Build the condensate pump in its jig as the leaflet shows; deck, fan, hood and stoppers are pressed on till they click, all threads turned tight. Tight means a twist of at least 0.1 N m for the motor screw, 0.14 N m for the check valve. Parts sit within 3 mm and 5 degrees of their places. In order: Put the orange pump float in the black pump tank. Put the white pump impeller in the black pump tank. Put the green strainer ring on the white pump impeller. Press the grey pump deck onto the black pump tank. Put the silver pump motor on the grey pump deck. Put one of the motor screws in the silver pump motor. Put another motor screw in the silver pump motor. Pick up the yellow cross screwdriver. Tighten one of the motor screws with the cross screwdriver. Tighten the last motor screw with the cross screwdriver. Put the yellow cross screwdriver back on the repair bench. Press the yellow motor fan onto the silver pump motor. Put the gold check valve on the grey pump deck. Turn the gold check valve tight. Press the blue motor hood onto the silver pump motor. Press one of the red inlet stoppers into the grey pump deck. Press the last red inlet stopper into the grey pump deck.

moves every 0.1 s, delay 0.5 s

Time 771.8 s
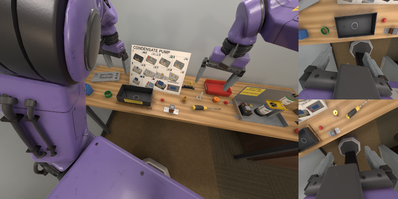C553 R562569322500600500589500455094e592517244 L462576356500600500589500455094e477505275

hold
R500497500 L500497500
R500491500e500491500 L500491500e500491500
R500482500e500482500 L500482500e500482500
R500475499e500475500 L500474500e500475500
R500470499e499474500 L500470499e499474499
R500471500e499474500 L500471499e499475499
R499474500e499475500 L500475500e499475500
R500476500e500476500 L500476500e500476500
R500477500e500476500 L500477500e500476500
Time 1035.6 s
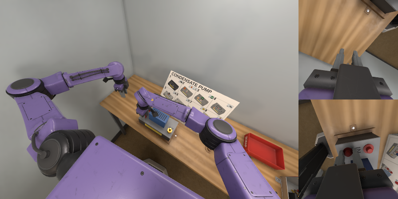C553 R493649328500600500556500583026e561587279 L457636363501600500477500403026e393568309

R503445478
R503445477499498500500
R503447478499498500500
R502455481
R502466486
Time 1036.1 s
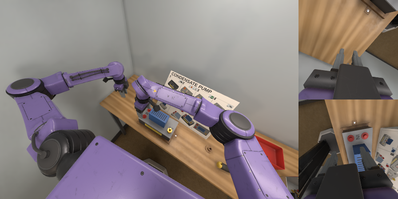C553 R494626323499600500555500584068e567574280 L457636363501600500477500403026e393568309

R501481492
R500492497
R500499499
hold
hold
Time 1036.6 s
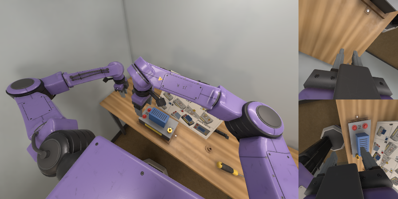C553 R495601313500600501553500585070e571561279 L457636363501600500477500403026e393568309

hold
hold
hold
hold
hold
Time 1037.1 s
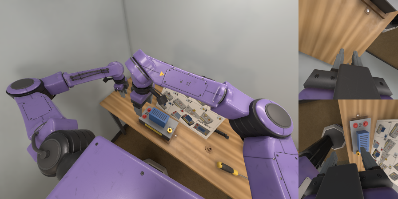C553 R495596311500600500553500585070e571558278 L457636363501600500477500403026e393568309

hold
hold
hold
hold
hold
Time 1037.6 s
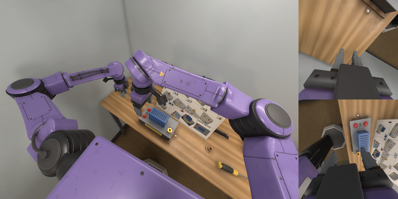C553 R495596311500600500553500585070e571558278 L457636363501600500477500403026e393568309

done
